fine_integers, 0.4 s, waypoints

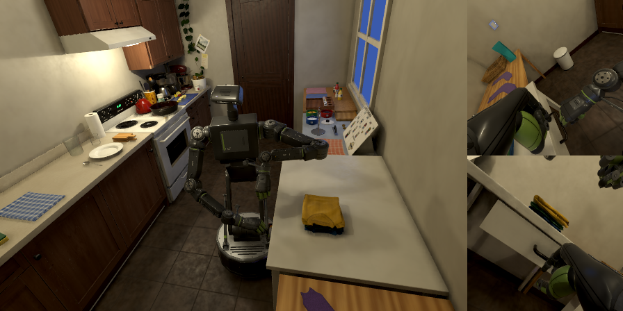R 435 138 724, 11 56 -82, 18 80 57, 6, tips 15 32 124, 15 62 126, 7 44 74, -9 41 66, -21 39 60. L 401 134 935, -1 0 -100, -98 21 1, 0, tips 21 -44 80, 18 -47 124, 6 -44 74, -10 -40 66, -23 -39 60. Base. Camera 1429 145 1795, -86 -11 -49, -6 99 -11
43465,13752,72371,3190,29376,9131,589,1521,3206,12416,1521,6237,12565,666,4352,7437,-948,4070,6595,-2083,3902,5968,40102,13379,93549,19713,-24375,-119,0,2117,-4394,8025,1768,-4748,12447,621,-4395,7410,-975,-4011,6589,-2251,-3906,5999,0,0,0

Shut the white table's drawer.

43566,14523,72457,3223,29374,9002,755,1525,3198,12418,1358,6643,12576,663,4344,7437,-950,4067,6601,-2060,3905,5977,40100,13378,93541,19751,-24413,-63,0,2186,-4463,8161,1711,-4754,12439,622,-4396,7402,-988,-4038,6661,-2212,-3896,6024,4,1,-4
